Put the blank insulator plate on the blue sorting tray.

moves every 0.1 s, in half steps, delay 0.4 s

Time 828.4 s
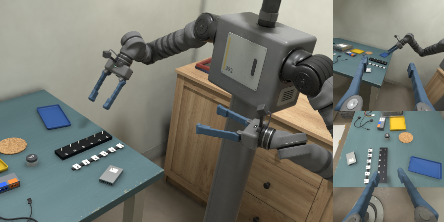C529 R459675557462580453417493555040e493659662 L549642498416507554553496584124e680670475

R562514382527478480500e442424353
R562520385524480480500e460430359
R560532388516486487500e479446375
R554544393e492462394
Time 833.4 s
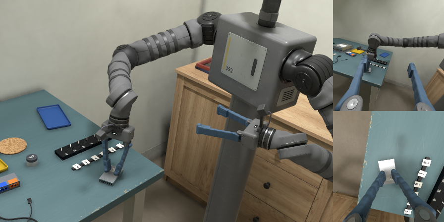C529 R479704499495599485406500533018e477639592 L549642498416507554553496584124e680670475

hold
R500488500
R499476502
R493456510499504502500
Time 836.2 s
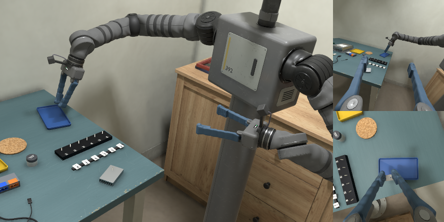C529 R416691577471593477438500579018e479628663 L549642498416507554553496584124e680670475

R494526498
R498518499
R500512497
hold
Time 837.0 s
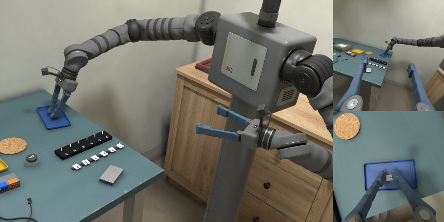C529 R409705580468592477443500582018e480634661 L549642498416507554553496584124e680670475

hold
hold
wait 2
R500498500
R502486501
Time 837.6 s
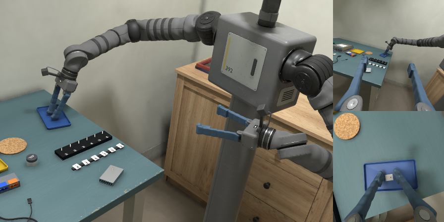C529 R409705580468592477443500582033e480634661 L549642498416507554553496584124e680670475

R503470502500500500540
R510438510500500500540
R523412516500500500540
R533394526500500500540
R541394529500500500540
R539410528500500500540
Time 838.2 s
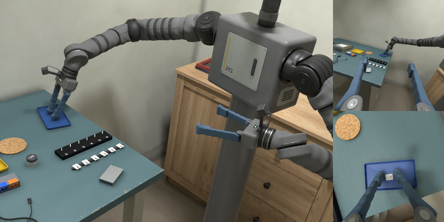C529 R409702581468592477443500582033e480632663 L549642498416507554553496584124e680670475

R534432522501500498540
R521462512501500498540
R510484507500498497535
hold
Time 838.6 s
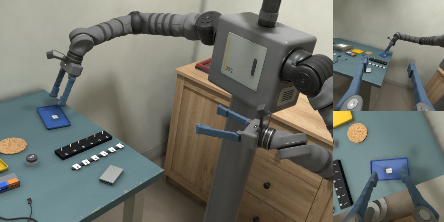C529 R415684585467592477443500582073e483624671 L549642498416507554553496584124e680670475

R499500502500500500500
hold
hold
hold
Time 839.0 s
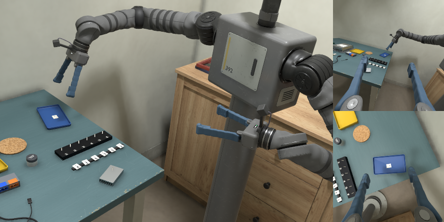C529 R419677587468592477443500582124e484621673 L549642498416507554553496584124e680670475

hold
hold
hold
hold
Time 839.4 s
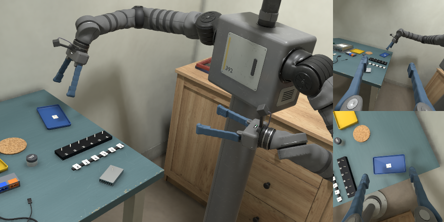C529 R418677587468592477443500582124e484621673 L549642498416507554553496584124e680670475

hold
hold
hold
hold
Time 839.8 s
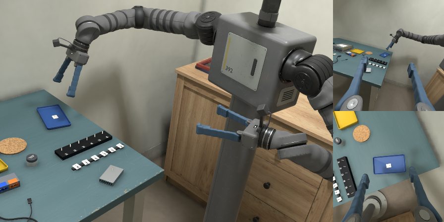C529 R418677587468592477443500582124e484621673 L549642498416507554553496584124e680670475

hold
hold
hold
hold
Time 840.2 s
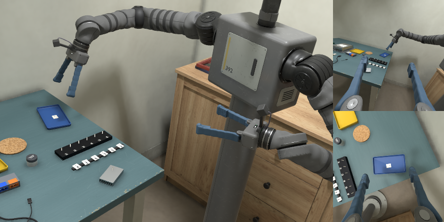C529 R418677587468592477443500582124e484621673 L549642498416507554553496584124e680670475

done
